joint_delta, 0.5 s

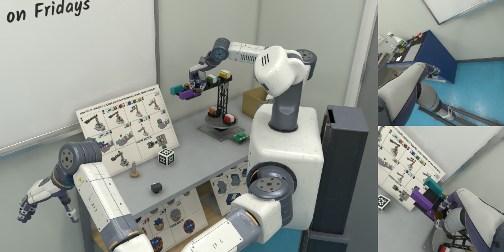R joints 60 113 -54 106 87 -61 29, 389 -613 295, 0 1 -100, 88 -47 -1, 9, tips 12 30 125, 18 62 126, 7 45 69, -10 41 62, -22 40 56. L joints 80 55 -52 100 65 -91 36, 599 309 332, 0 0 -100, -100 0 0, 96, tips 15 12 123, 21 -106 124, 4 -106 125, -13 -107 122, -28 -104 102. Torso joints 631. Base. Camera 121 1047 1039, 16 -86 -48, -98 -19 1

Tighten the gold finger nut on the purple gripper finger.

R500500500500499500501507t501495500i500505500m500499500r500500500l500500500
